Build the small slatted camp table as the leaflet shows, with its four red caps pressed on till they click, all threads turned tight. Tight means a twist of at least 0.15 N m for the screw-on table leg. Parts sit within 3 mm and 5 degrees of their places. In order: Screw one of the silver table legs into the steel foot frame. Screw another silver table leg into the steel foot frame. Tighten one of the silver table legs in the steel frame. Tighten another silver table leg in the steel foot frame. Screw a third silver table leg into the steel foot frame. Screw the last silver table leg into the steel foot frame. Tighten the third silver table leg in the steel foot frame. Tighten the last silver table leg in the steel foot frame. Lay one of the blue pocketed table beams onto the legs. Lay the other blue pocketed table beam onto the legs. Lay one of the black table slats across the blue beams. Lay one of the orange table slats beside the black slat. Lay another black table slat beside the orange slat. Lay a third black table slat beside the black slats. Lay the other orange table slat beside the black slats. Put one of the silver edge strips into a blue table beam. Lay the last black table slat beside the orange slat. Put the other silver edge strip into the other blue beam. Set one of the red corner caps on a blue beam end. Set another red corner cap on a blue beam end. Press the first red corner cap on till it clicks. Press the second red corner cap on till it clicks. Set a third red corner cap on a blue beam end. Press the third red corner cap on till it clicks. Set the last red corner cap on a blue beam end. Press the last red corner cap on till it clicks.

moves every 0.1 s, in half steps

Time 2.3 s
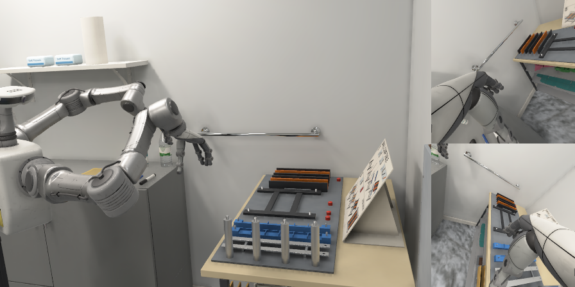C513 R475606608500600500569500572104t509490633i525612635m507613635r489613631e431592514 L433610714500600500431500428104t509510633i525388635m506387635r489387631e336560735

R496498499 L496498501
R496496499 L496496501
R498490500e500488502 L498490500e504494499
R498480500e500478502 L498480499e504486499
R496472499e500470500 L496472499e504476499
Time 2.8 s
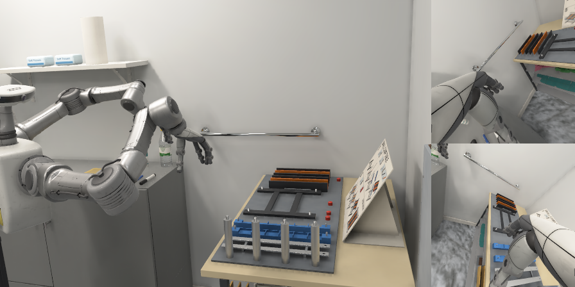C513 R475604608500600500569500572104t509490633i525612635m507613635r489613631e431590514 L433608714500600500431500428104t509510633i525388635m506387635r489387631e336558735

R496464499e500464500 L496466499e504470499
R496456499e500456502 L496458501e504462499
R496450501e500450502 L498452500e503458497
R496444501e501448504 L496444501e503454495
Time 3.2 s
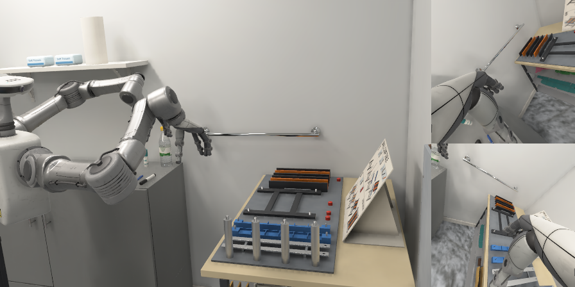C513 R475595608500600500569500572104t509490633i525612635m507613635r489613631e431582514 L433600714500600500431500428104t509510633i525388635m506387635r489387631e336550735

R498446500e501450504 L496446499e503456495
R498454499e500456502 L496454499e504462499
R496456499e500454500 L498458499e506462499
R496454499e500452500 L498456500e504458499
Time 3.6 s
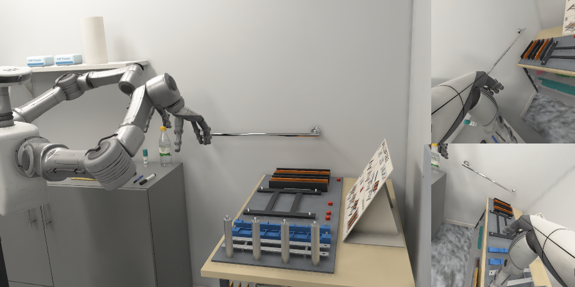C513 R475586608500600500569500572104t509490633i525612635m507613635r489613631e431573514 L433590714500600500431500428104t509510633i525388635m506387635r489387631e336541735

R496454499e500452500 L496454501e504458499
R496454499e500452500 L496452499e504458499
R496452501e500450502 L496452499e503456497
R498454500e500452502 L496456499e503460497
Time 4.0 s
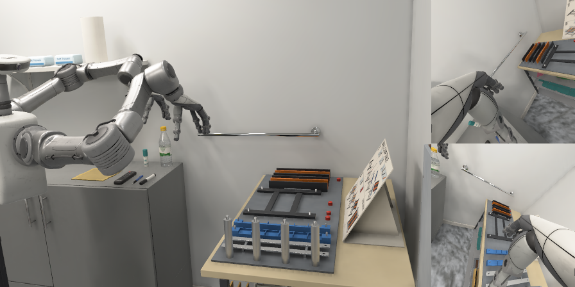C513 R475576608500600500569500572104t509490633i525612635m507613635r489613631e431563514 L433580714500600500431500428104t509510633i525388635m506387635r489387631e336531735

R498458500e500456502 L496458501e504464499
R496458499e500456500 L498458500e504464499
R496458499e500456500 L498458500e504462499
R496454499e500454502 L496454499e504460499
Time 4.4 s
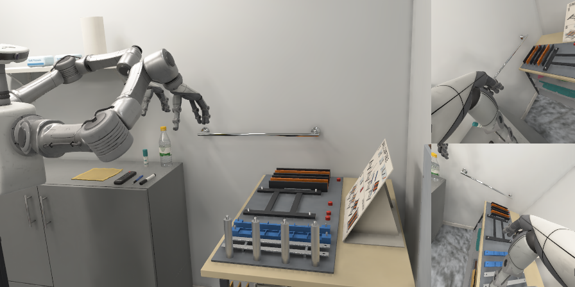C513 R475568608500600500569500572104t509490633i525612635m507613635r489613631e431555514 L433572714500600500431500428104t509510633i525388635m506387635r489387631e336523735

R496454499e500454502 L496454499e504458499
R496454499e500452502 L496454499e504458499
R496452501e500450502 L496454501e503456497
R496454501e500452502 L496456501e503460497
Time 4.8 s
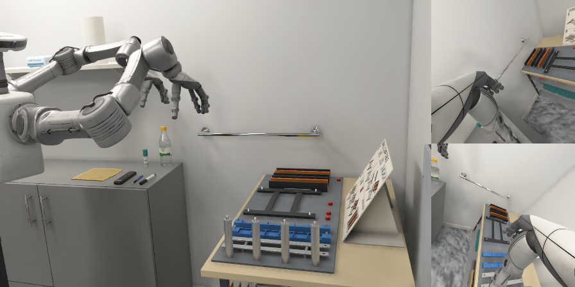C513 R475559608500600500569500572104t509490633i525612635m507613635r489613631e431545514 L433563714500600500431500428104t509510633i525388635m506387635r489387631e336513735

R496458499e500456500 L496458501e504464499
R496454499e500454500 L496454499e504462499
R496452499e500452502 L496454499e505458497
R496454499e500454502 L496456499e505460497
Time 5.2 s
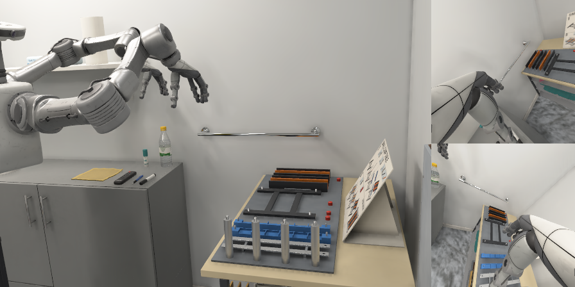C513 R475549608500600500569500572104t509490633i525612635m507613635r489613631e431537514 L433553714500600500431500428104t509510633i525388635m506387635r489387631e335504735

R496458501e500454502 L496458499e506462499
R496458501e500454500 L496456499e506462499
R496456501e500452500 L496454501e504460499
R496452499e500452502 L496452501e503458497
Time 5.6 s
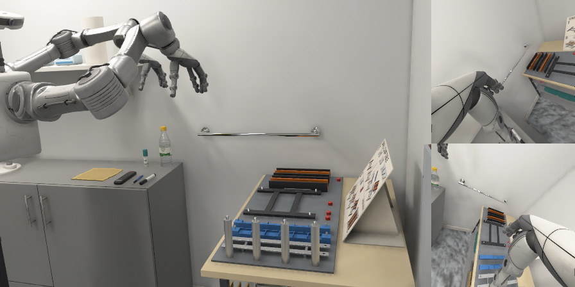C513 R475541608500600500569500572104t509490633i525612635m507613635r489613631e431528514 L433544714500600500431500428104t509510633i525388635m506387635r489387631e335495735

R496456499e500454502 L496456501e505462497
R496458499e500458502 L496460499e506464499
R496462499e500458500 L496464499e506464501
R496470499e500462498 L496472499e506468501
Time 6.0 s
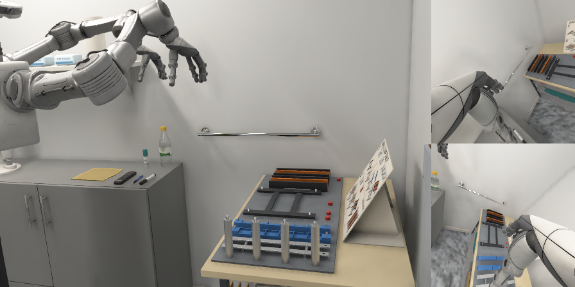C513 R475533608500600500569500572104t509490633i525612635m507613635r489613631e431519514 L433537714500600500431500428104t509510633i525388635m506387635r489387631e336487735

R496480501e500472500 L496480501e506480499
R496488501e500484502 L496488501e505492497
hold
hold
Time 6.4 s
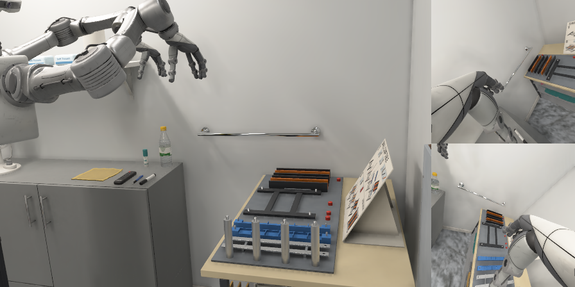C513 R475530608500600500569500572104t509490633i525612635m507613635r489613631e431516514 L433534714500600500431500428104t509510633i525388635m506387635r489387631e336484735

hold
hold
B503500497
B507499492
B513498486
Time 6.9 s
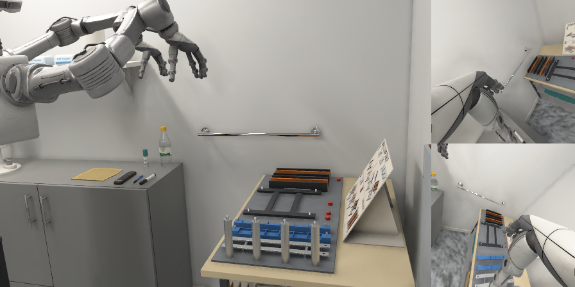C513 R476529607500600500571500571104t509490633i525612635m507613635r489613631e431516513 L435533714500600500430500429104t509510633i525388635m506387635r489387631e338484735

B518497481
B523497475
B528496470
B533495464
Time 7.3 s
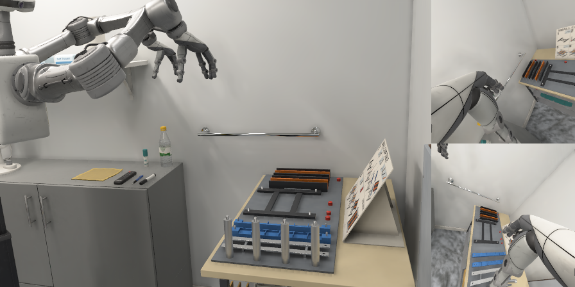C513 R484530600500600500576500565104t509490633i525612635m507613635r489613631e431516511 L452534710500600500424500435104t509510633i525388635m506387635r489387631e354484738

B537494460
B541493456
B545492451
B548491447
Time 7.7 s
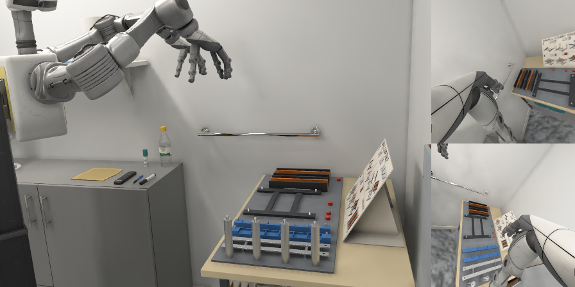C513 R494529589500600500583500556104t509490633i525612635m507613635r489613631e432516505 L474533701500600500417500444104t509510633i525388635m506387635r489387631e384484741

B550491445
B553490442
B555490440
B557490438
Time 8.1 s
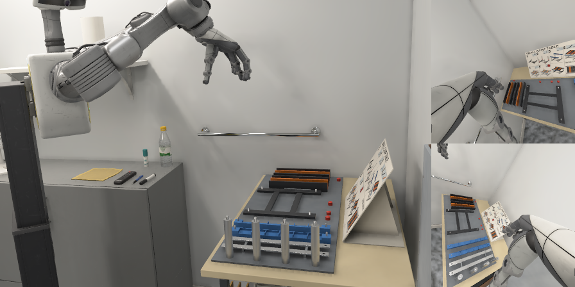C513 R509530568500600500592500540104t509490633i525612635m507613635r489613631e431516498 L510534682500600500408500460104t509510633i525388635m506387635r489387631e423484739

B558490437
B558489437
B558489436
B557489437
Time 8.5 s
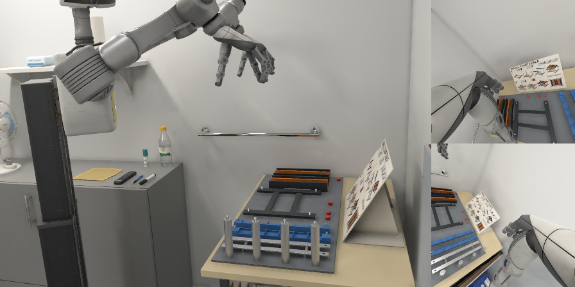C513 R518530545500600500598500522104t509490633i525612635m507613635r489613631e429516491 L541534657500600500402500478104t509510633i525388635m506387635r489387631e466484729

B556490438
B555490440
B553490442
B551491445
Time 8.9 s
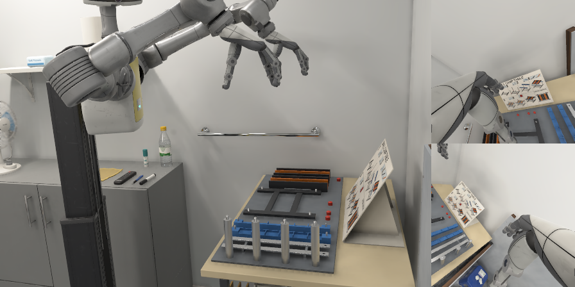C513 R523530522500600500600500505104t509490633i525612635m507613635r489613631e426517484 L565534628500600500400500495104t509510633i525388635m506387635r489387631e504483712

B548492448
B544492452
R495496503 B540493456
B536494460
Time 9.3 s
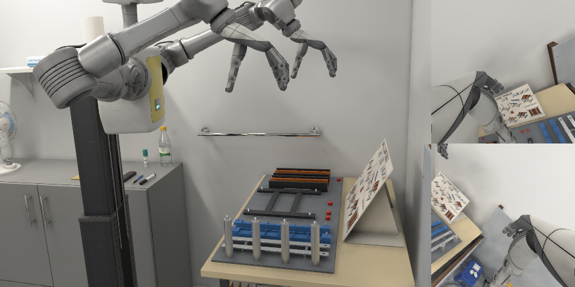C513 R525530503500600500600500491104t509490633i525612635m507613635r489613631e423517479 L580534603500600500400500509104t509510633i525388635m506387635r489387631e532483694

B532495465
B528496470
B523497475
B517497481
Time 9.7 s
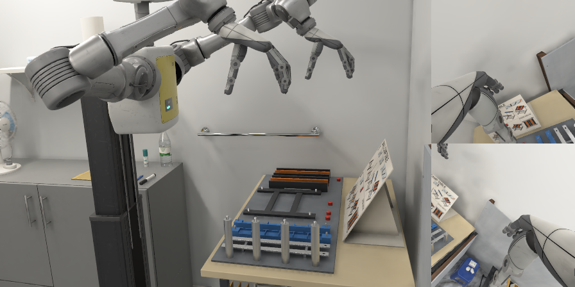C513 R524530493500600500599500483104t509490633i525612635m507613635r489613631e420516476 L587534588500600500401500517104t509510633i525388635m506387635r489387631e549483680

B512498487
B507499493
hold
hold
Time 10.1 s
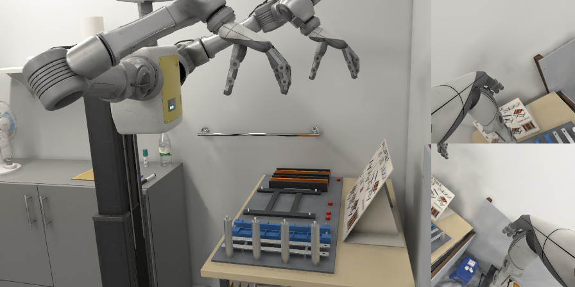C513 R523530489500600500598500481104t509490633i525612635m507613635r489613631e420517475 L589534583500600500402500519104t509510633i525388635m506387635r489387631e553483676

hold
hold
hold
hold
